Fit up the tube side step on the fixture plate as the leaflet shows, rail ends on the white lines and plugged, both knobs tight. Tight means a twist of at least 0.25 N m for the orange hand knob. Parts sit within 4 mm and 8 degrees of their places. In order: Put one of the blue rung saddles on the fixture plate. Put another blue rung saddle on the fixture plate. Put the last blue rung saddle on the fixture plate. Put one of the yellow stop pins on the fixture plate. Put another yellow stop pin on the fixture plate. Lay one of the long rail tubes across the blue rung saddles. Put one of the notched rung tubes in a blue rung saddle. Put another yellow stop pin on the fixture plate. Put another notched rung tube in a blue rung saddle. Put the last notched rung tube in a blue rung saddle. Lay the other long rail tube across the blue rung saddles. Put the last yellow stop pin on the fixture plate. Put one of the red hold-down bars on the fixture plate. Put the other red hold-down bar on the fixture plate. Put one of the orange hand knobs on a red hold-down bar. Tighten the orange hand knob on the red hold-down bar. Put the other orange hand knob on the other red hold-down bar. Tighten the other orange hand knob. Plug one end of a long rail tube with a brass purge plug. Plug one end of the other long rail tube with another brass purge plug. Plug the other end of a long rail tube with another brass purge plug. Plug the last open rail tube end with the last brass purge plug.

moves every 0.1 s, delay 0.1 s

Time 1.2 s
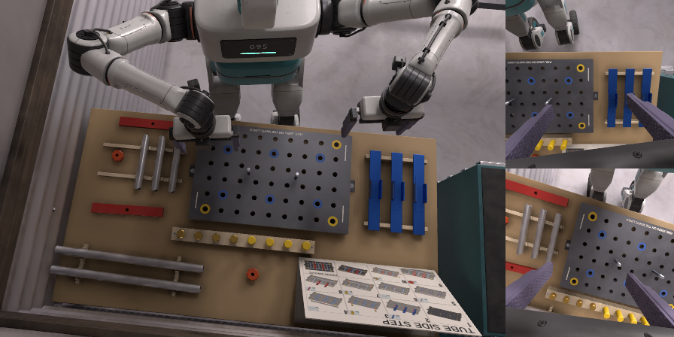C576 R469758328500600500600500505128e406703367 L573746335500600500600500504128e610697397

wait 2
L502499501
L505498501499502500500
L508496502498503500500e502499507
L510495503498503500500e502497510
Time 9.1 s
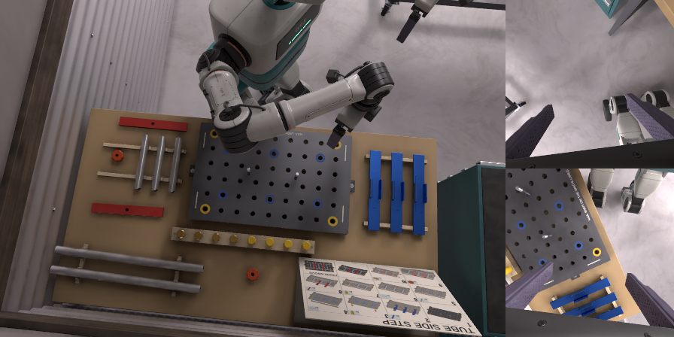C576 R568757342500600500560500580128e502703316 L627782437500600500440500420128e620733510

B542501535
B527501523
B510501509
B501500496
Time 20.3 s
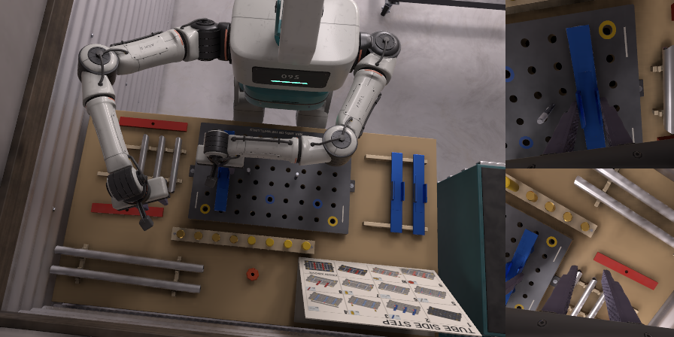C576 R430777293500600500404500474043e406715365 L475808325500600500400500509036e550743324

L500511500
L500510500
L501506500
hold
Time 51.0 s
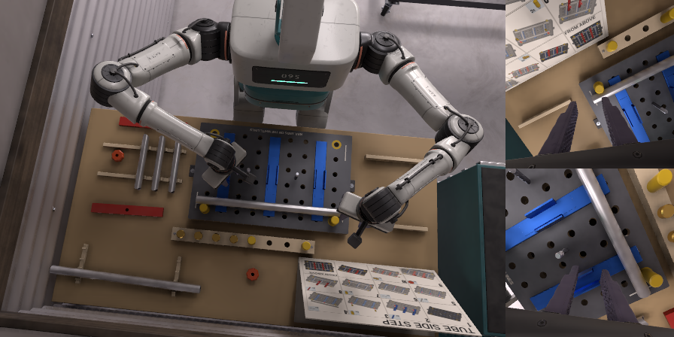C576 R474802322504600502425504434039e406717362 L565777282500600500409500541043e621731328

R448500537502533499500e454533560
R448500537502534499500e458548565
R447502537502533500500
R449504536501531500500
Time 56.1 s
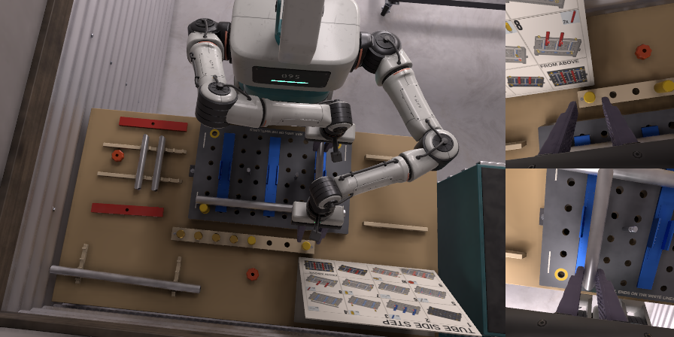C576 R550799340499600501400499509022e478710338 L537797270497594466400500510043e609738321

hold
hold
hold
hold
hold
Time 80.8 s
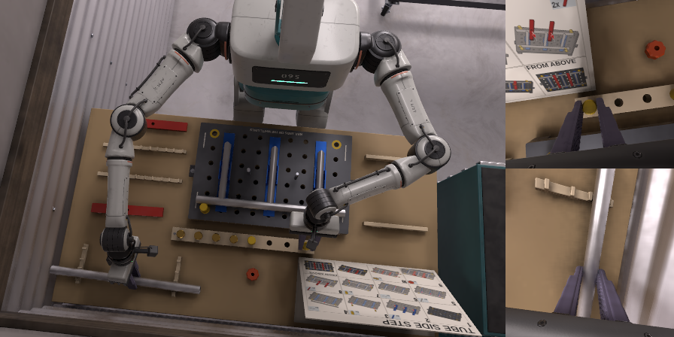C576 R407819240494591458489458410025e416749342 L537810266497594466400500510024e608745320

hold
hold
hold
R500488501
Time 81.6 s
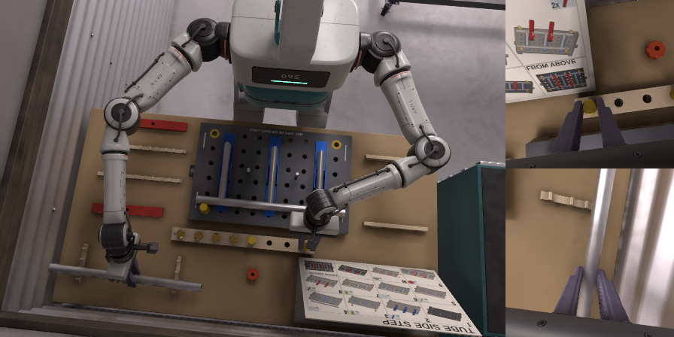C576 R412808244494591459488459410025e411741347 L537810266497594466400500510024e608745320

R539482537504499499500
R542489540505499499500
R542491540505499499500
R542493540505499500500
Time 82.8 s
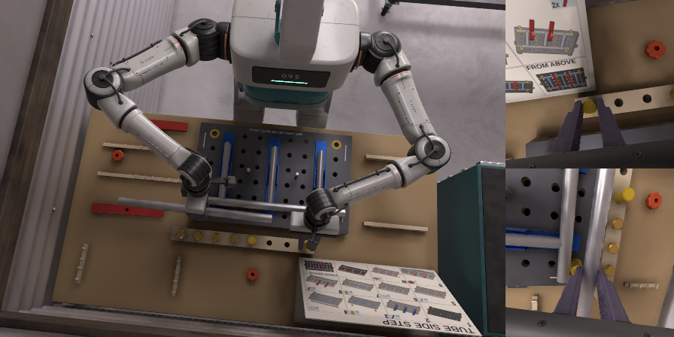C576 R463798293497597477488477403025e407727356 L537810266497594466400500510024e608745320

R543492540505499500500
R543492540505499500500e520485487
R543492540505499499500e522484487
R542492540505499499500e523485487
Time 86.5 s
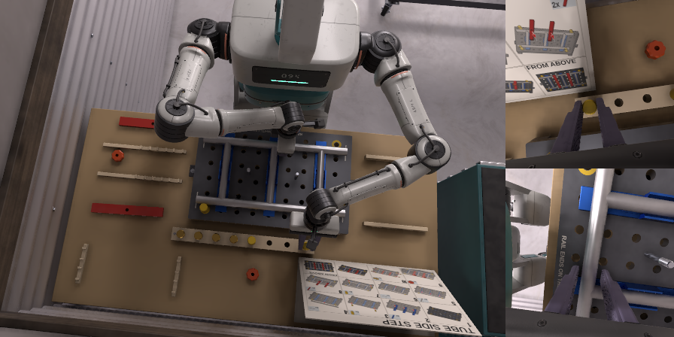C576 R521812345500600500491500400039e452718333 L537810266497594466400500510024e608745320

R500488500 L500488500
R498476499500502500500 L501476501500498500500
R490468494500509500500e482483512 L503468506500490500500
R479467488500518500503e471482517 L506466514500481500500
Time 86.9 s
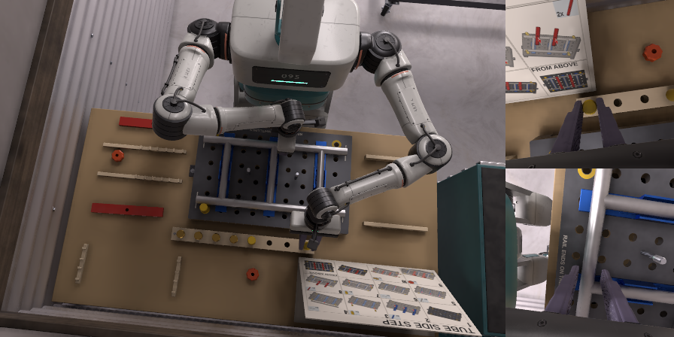C576 R521805345500600500488500401039e448714336 L538803266498594466400500507024e607741320

R465473479500526500500e459488520 L511471525500469500500
R454483472501531500504e452497521 L516479535500458500500
R448492468501533500500e452502522 L518486541500453499500e490482501
R447496466500534500500 L518491545501451499500e490470504
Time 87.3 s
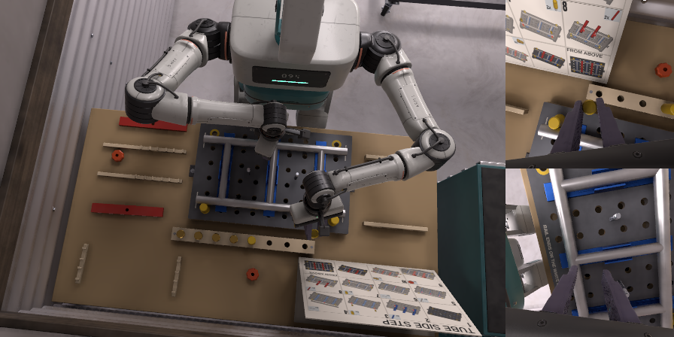C576 R504794334501600500450501414043e428712345 L543792278514594468410499457024e605734320

R447498466499534501500 L519495547501451500500e492461509
R447499467500534501500 L519497548501451500500e495464511
R449499468500533501500 L519498548501450500500e498471511
R452499470500529501500 L517497549501450500500e504481509
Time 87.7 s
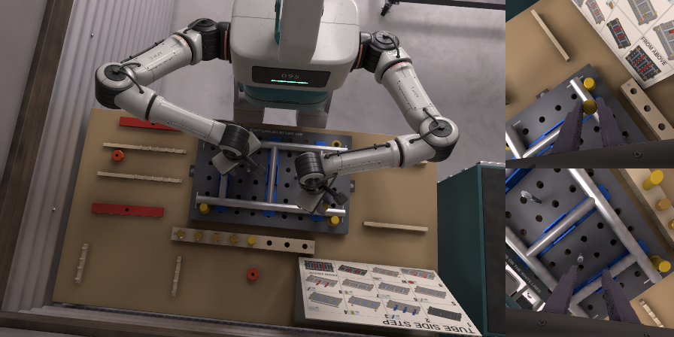C576 R482793320501600501414501449043e413715355 L551790298531594486461499408024e603719325

R462499476499520501500 L516497549501451500500e510489508
R473500483499511502500 L515498549501451500500e517493509
R486500491 L515498549501450500500e523495511
L514498549501450500500e529495515
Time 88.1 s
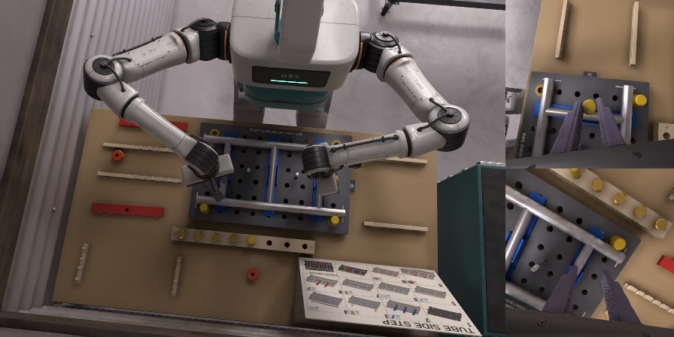C576 R467793311500600500403500474043e409717359 L558789319532594510533499406024e611715329

L513500548501451500500e533496519
R501500500500500500500 L511503547501451500500e538502521
L509510543501453500500e540510521
L508518537502457500500e538513521
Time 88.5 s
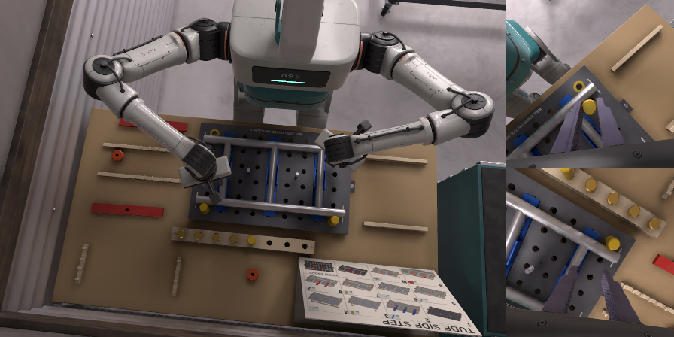C576 R466793311500600500403500474043e409717359 L563789339517594529588499452024e626716338

L505523525502469500500
L502524514501482500500
L500516506500492500500
hold
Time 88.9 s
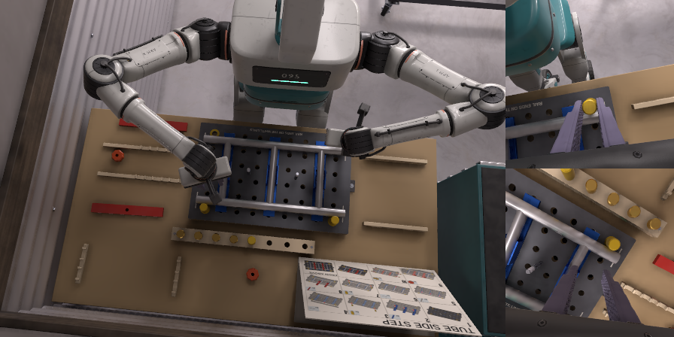C576 R467793311500600500403500474043e409717359 L565799349504594534599500490024e634720342

hold
hold
L501506499
L501512499
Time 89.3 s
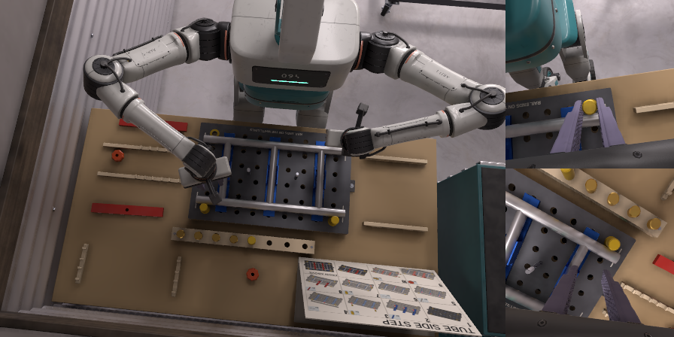C576 R467793311500600500404500474043e409717358 L565800349503594534600500490024e634721342

L500513500
L500512500
L500512501
L500511501
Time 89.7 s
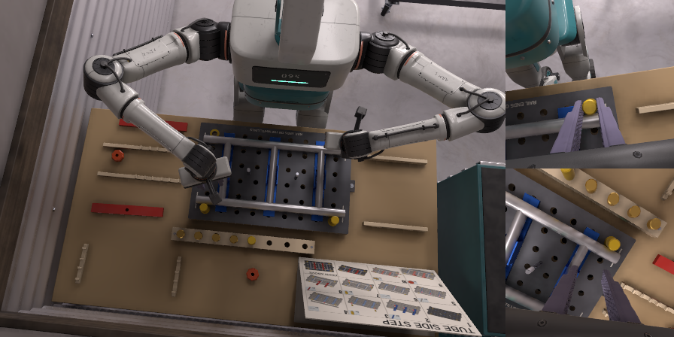C576 R467793311500600500404500474043e409717359 L565806348503594534600500490024e634723340

L500506500
hold
hold
L500501500500500500519
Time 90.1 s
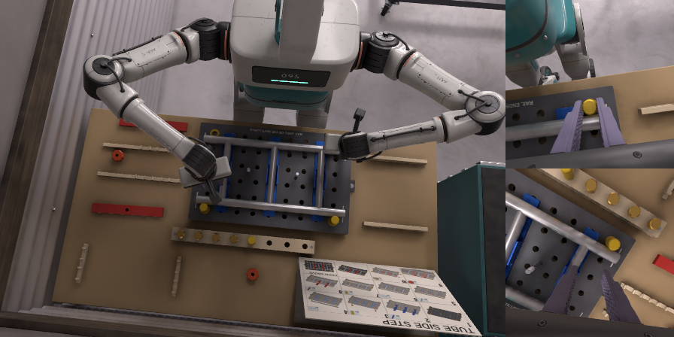C576 R467793311500600500404500474043e409717358 L565808349503594534600500490024e634724339

hold
hold
hold
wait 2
R504500494500501500500 L500494500
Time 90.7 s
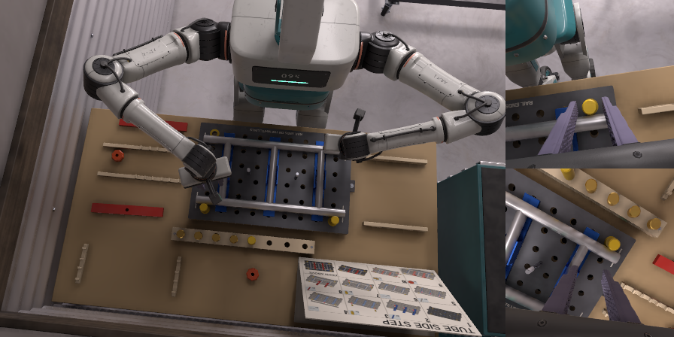C576 R467793311500600500404500474043e409717358 L565808349503594534600500490043e634724339

R512501484500503500500 L500484500
R521502472500507500500 L503480497499505500500e501489506
R528503462500510500500 L509483493499514500500e499491504
R532503457499512500500 L514488489498526501500e498495501
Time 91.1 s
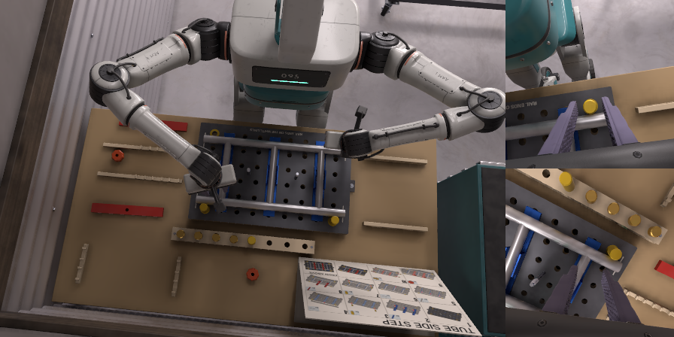C576 R473794302500600500402500481043e419716349 L566802348505594533599500484043e634721341

R533503455499513500500 L517492486497537502500e498498499
R534502455499513500500 L518494485496544502503e498499499
R533503455499513500500 L518496484496546502500e502501501
R530503459499511500500 L518497482497547503505e508504505
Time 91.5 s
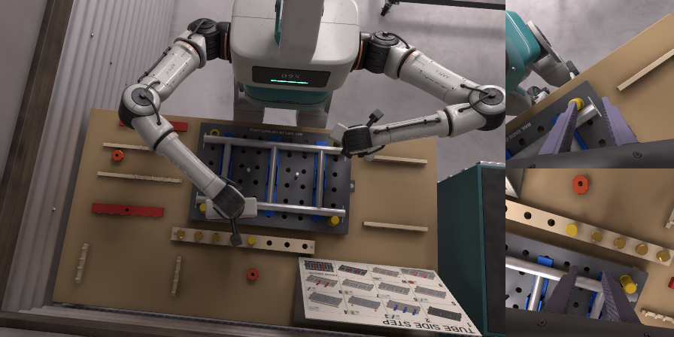C576 R488795283500600501400500500043e440719336 L573798342518596521575500434043e634721341

R523502468499507500500 L517497483498547504500e513507509
R515501480499504500500 L516497483498547504500e518510513
R506500491 L516497483499547505500e521512518
L515497484500548505505
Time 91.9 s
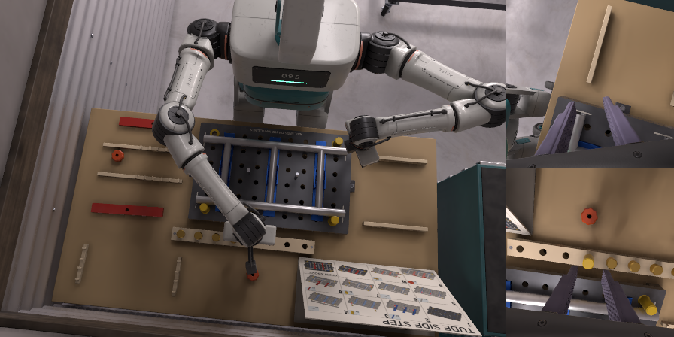C576 R496796271500600501400500510043e452723331 L581797334521598503514500401048e641725347

L514497484500548505500
L515498485501547504500
L515498485502547503500
L514498485503548503500
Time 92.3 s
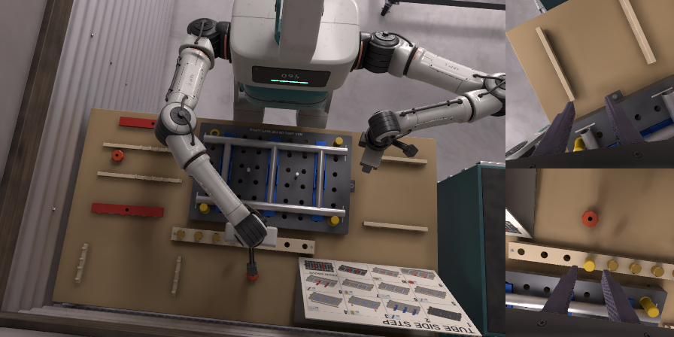C576 R496796271500600500400500510043e452723331 L587796327512599492446500416053e651733358

L514498487504548503500e513512522
L515497487504547502503e509507518
L515497487504547501500
L515498487504547501500
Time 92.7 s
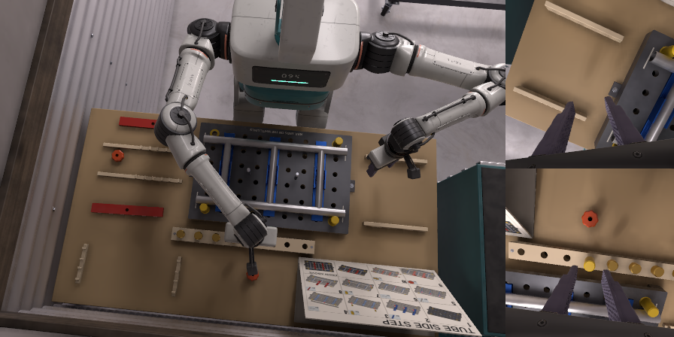C576 R496796271500600500400500510043e452723331 L593795322503600493407500463053e655737365

L515498488504546500500
L516498489504539499500
L515497488502529499500
L512498490501517500500
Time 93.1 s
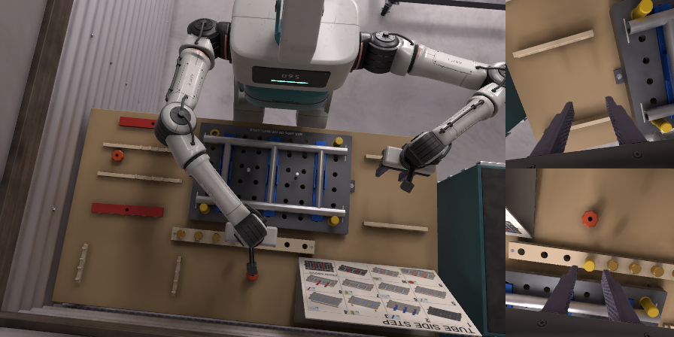C576 R496796271500600500400500510043e452723331 L600794316500600499405500532056e656739366

L506499495500507500500
hold
hold
R500510500
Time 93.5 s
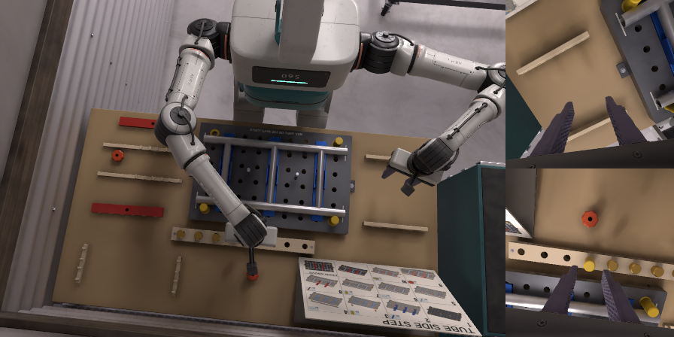C576 R496796271500600500400500510043e452723331 L603793314500600500409500542056e656739366

R500520500
R500525500
R500524500
R500519500
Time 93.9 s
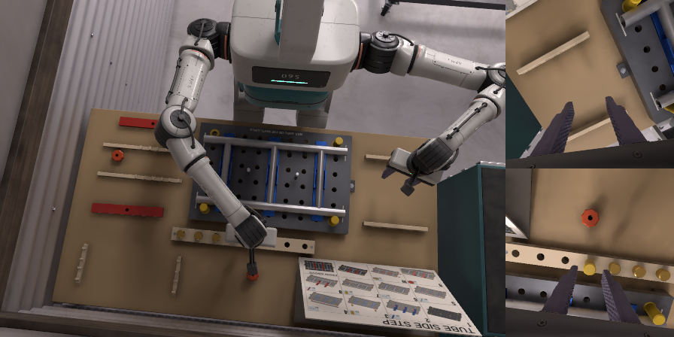C576 R496804271500600500400500510043e451727330 L603793314500600500409500541056e656739366

R500514500500500500460
R500508500500500500460
R500504500500500500460
R500502500
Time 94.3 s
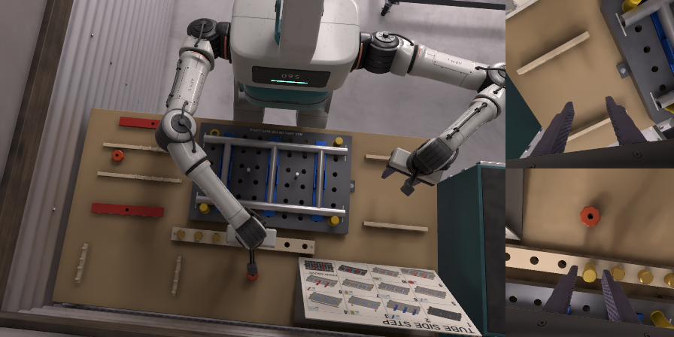C576 R496809271500600500400500510043e451729329 L602793314500600500409500541056e656739366

R499501500500500500462
hold
hold
R500500500
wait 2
R500491500
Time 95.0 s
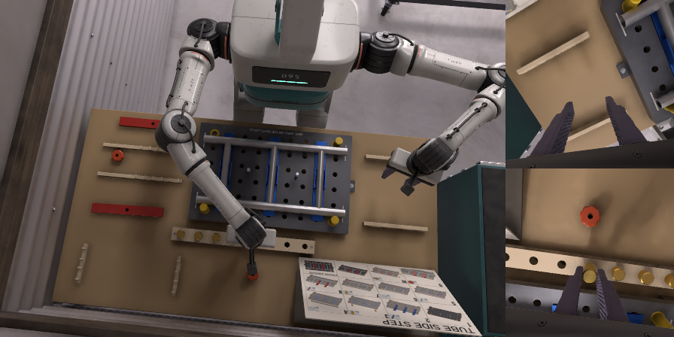C576 R496809271500600500400500510024e451729329 L602793314500600500409500541056e656739366

R500480500
R500470500
R500466500
R501469500
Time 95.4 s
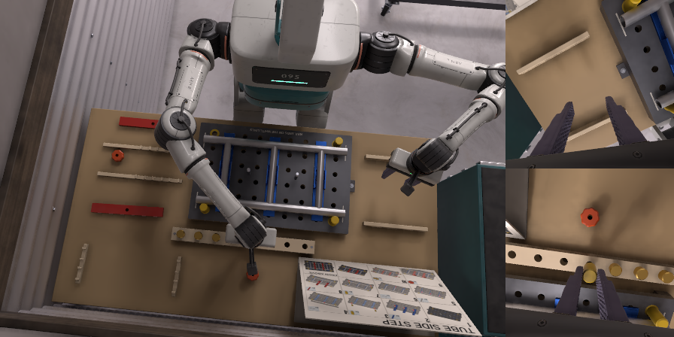C576 R496802271500600500400500510024e451726330 L602793314500600500409500541056e656739366

R501475500
R500486500
hold
hold
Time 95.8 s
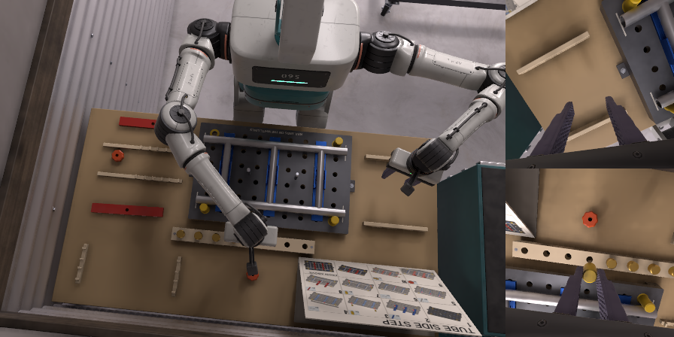C576 R496792271500600500400500510024e452722332 L603793314500600500409500541056e656739366

hold
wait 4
B499500495
B498500481
L499500500 B496500463
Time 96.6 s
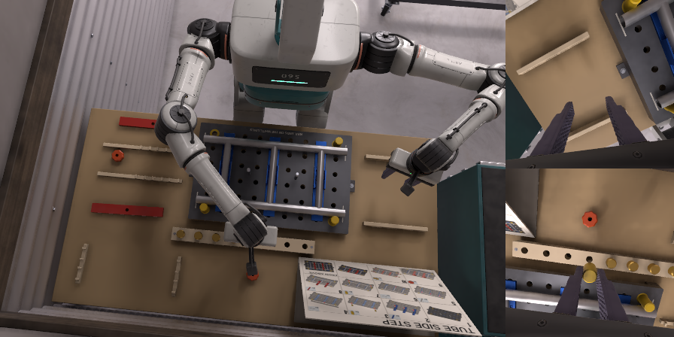C576 R495792271500600500401500511024e451722334 L602793314500600500409500542056e655740363

R498500500 B494500449
B494500443
L499499500 B494500446
L500500500 B495501458
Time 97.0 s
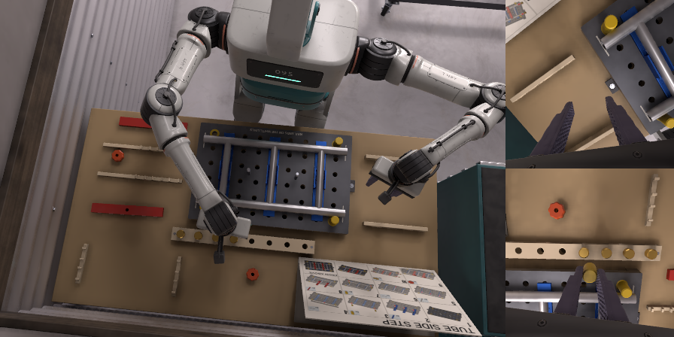C576 R474792280500600500403500526024e439722349 L586793305500600500417500556056e646739345

L501500500500501500500 B497501476
hold
R502500499 L501501500500500500500
hold
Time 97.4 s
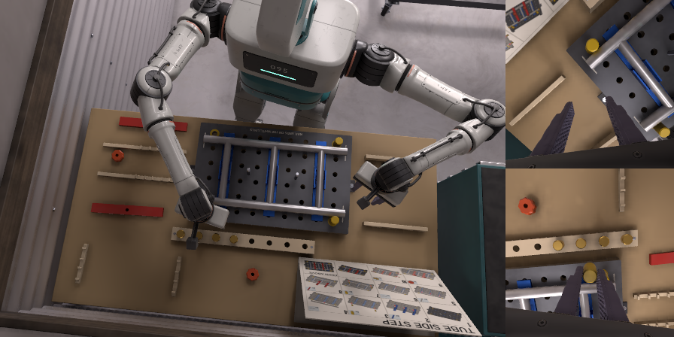C576 R466792284500600500405500532024e437722353 L579793303500600500421500562056e643739341

hold
R500499501
hold
R500499500
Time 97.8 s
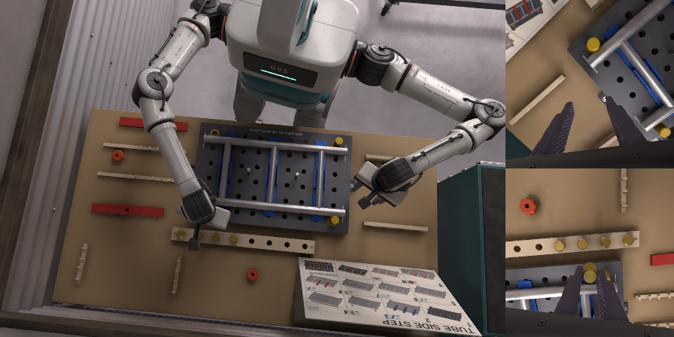C576 R467792284500600500405500531024e437722353 L580793303500600500421500561056e643739341

hold
hold
R500499512
R500498525500499500500
R499496538500497500500
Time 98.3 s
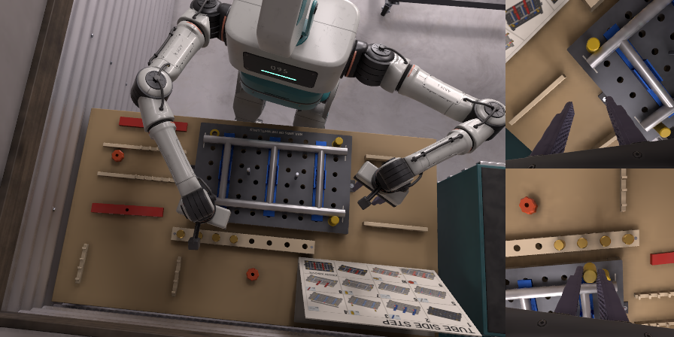C576 R467792288500600500405500531024e433720356 L580794303500600500421500561056e643739341

R499495547500496500500
R499495552501495500500
R500496553501495499500
R500496553501496499500
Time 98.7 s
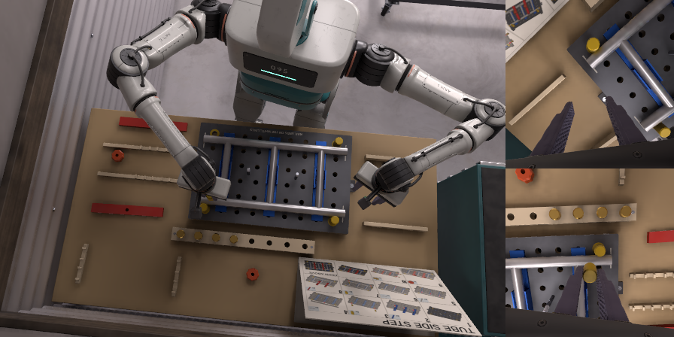C576 R466790308499600499403500525024e419714369 L580793303500600500421500561056e643739341

R499496553501496500500e478490530
R499496552501495500500e481490530
R500496552502495500500
R499498552502495500500
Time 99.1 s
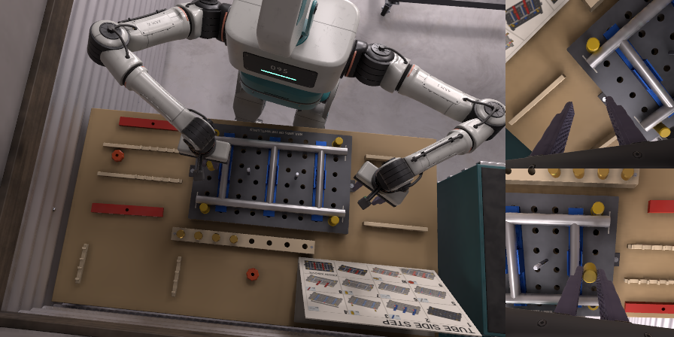C576 R466789330500600499402500518024e409710382 L580793303500600500421500561056e643739341

R499502552501496500500
R499511549501496500500
R500519542501496500500
R500523527501497500500
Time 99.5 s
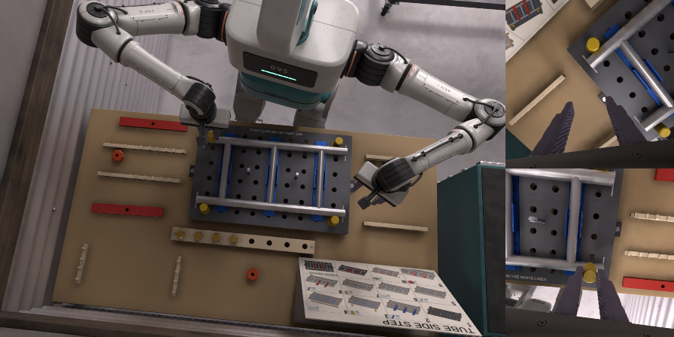C576 R466791350500600499401500513024e404711391 L580793303500600500421500561056e643739341

R500522513501498500500e497505500
R500514505
R500504501
hold
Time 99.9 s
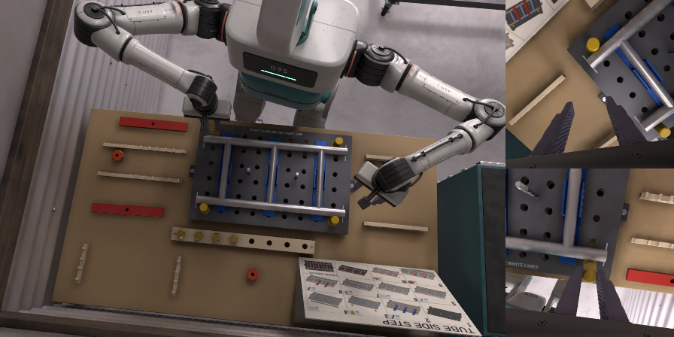C576 R466800358500600500400500510024e402714392 L580793303500600500421500561056e643739341

hold
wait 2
R500499499
hold
hold
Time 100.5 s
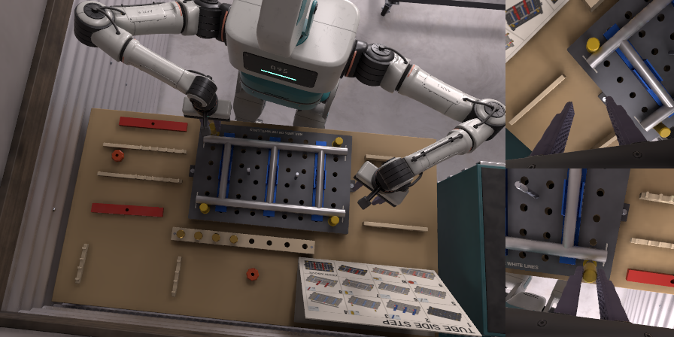C576 R466800357500600500400500510024e401714392 L580793303500600500421500561056e643739341

hold
R499506500
R499512500
R500514500
R500513501
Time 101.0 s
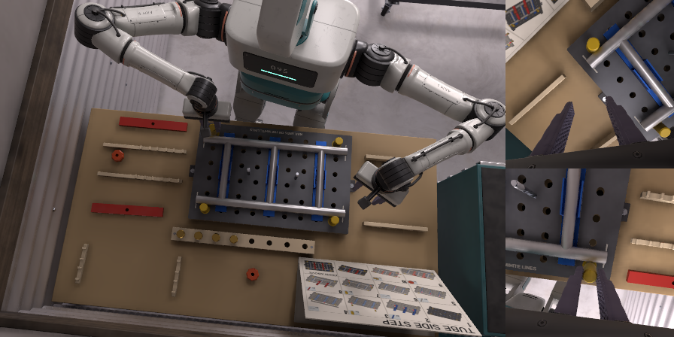C576 R465803357500600500400500510024e401716391 L580793303500600500421500561056e643739341

R500512500
R500510500
R500506500
hold
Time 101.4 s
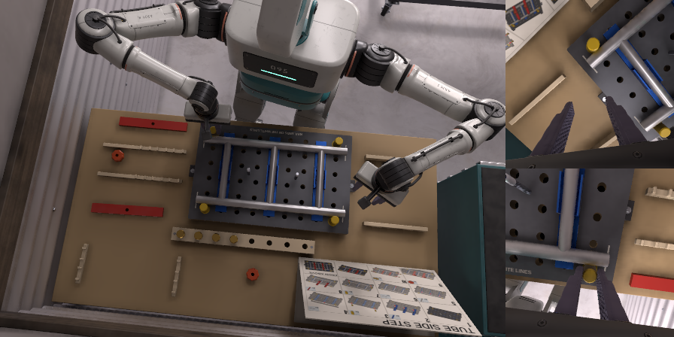C576 R465807357500600500400500509024e401717389 L580793303500600500421500561056e643739341

hold
R500503500500500500519
hold
hold
hold
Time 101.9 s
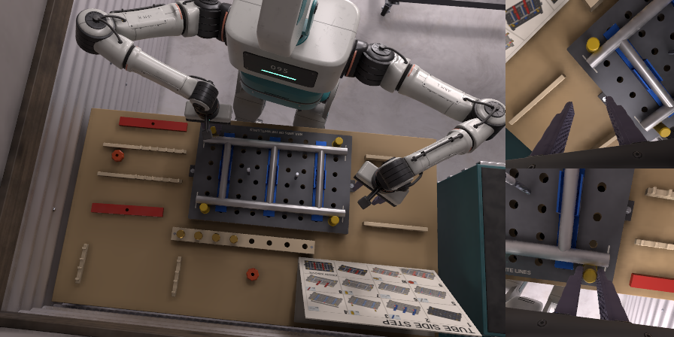C576 R465807357499600500400499509024e401717389 L580793303500600500421500561056e643739341

hold
hold
R500497500
R500489500
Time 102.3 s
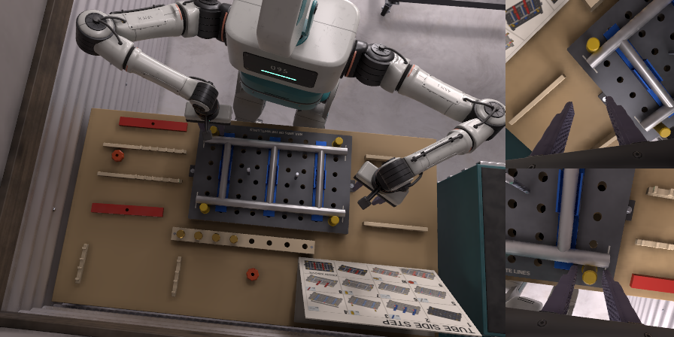C576 R465808357500600500400500509043e401717389 L580793303500600500421500561056e643739341

R499481499
R492482493500503500500
R483487485500507500500
R470494473500517500500e493503512
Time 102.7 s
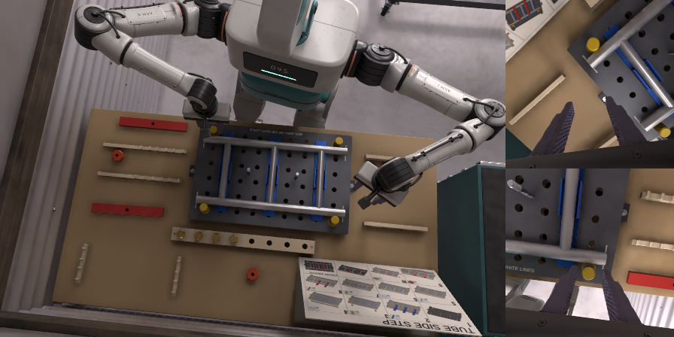C576 R463801355500600500401500513043e400716393 L580793303500600500421500561056e643739341

R460500464500526500503e494505509
R455504459500531500500e495508504
R452506458500532500507e497509498
R451507458500533501500e500506493
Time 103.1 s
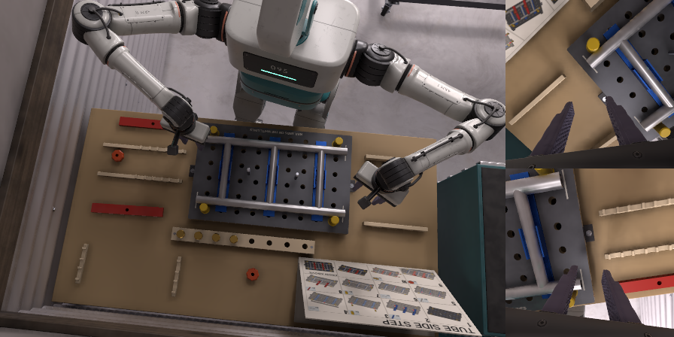C576 R446801340501600500413500549050e397720395 L580793303500600500421500561056e643739341

R452507457500533501500
R453507457499533501500
R452507457499534501500
R452507457499534501500e506514476
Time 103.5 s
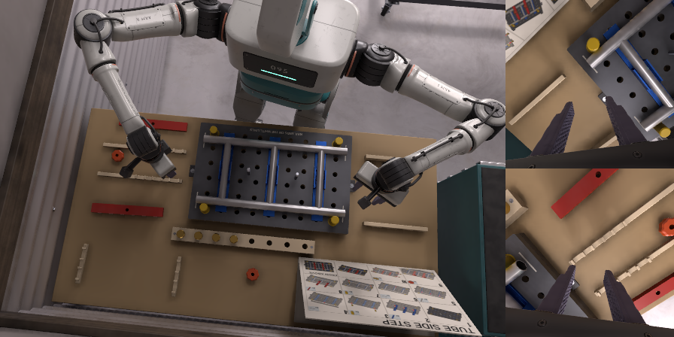C576 R425804321501600501447500585050e399723389 L580793303500600500421500561056e643739341

R452507457499533501503e509516472
R454507458500531501500
R457506460499528501500
R466505467499519502500
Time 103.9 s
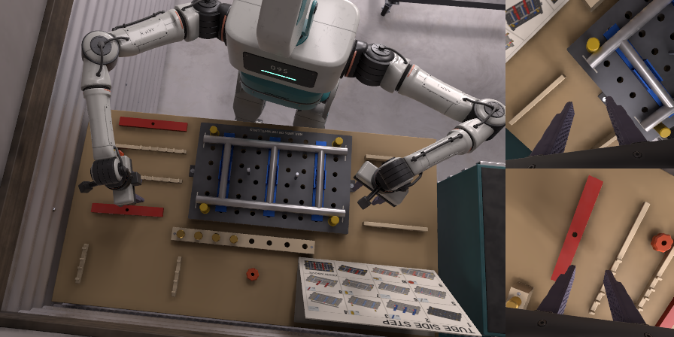C576 R405807303501600501492499600053e405730375 L580793303500600500421500561056e643740341

R477504477499510502500
R489502488499504501500
hold
hold
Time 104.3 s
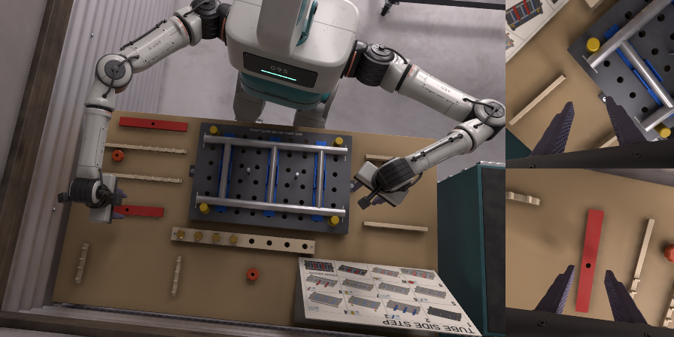C576 R396808296500600501507499600053e409733369 L580793303500600500421500561056e643739341

hold
R500510499
R500520498
R500525499
